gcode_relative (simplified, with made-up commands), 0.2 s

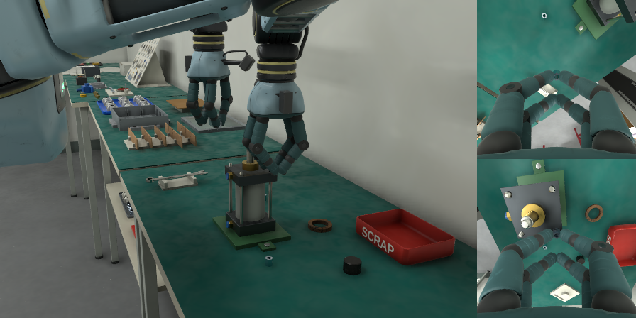R 432 -73 133, -1 -1 -100, 99 -11 0, 6, tips 19 -11 131, 19 11 131, -19 6 129, -19 -7 129. L 395 145 166, 0 0 -100, -70 -71 0, 4, tips 18 10 130, 19 -10 130, -19 -6 128, -19 5 128. Base. Camera 120 -714 359, 35 89 -29, 93 -36 -1

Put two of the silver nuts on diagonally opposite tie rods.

T1 G91 G1 X0.0 Y0.0 Z0.0 A0.0 B0.0 C0.0 S12.2
T1 M100 (thumb) 0.0 -5.2 0.8
T1 M100 (index) 0.0 6.2 0.9
T1 M100 (middle) 0.0 5.1 0.7
T1 M100 (ring) 0.0 -5.2 0.8
T2 G91 G1 X0.0 Y0.0 Z0.0 A0.0 B0.0 C0.0 S0.0
